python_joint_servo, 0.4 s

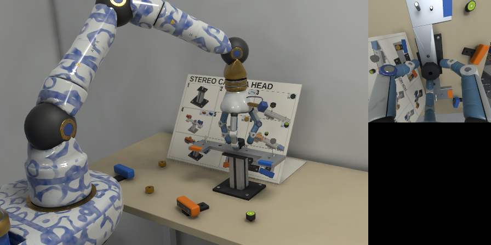R joints -8 41 -46 94 33 60 171, 514 -204 147, 1 0 -100, -77 64 -1, 49, tips 0 -32 146, 28 16 147, -28 17 147. Torso joints 536. Base. Camera -533 -855 603, 74 60 -30, 61 -79 -7
arm.servo_j([-0.133, 0.716, -0.807, 1.632, 0.582, 1.039, 2.990])
arm.gripper.move(0.049)
arm.move_thumb(0.000, -0.032, 0.146)
arm.move_index(0.028, 0.016, 0.147)
arm.move_middle(-0.028, 0.017, 0.147)
torso.move(0.536)
base.move(0.000, 0.000, 0.000)

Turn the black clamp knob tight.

arm.servo_j([-0.045, 0.659, -0.663, 1.628, 0.467, 1.010, 2.424])
arm.gripper.move(0.050)
arm.move_middle(-0.029, 0.017, 0.147)
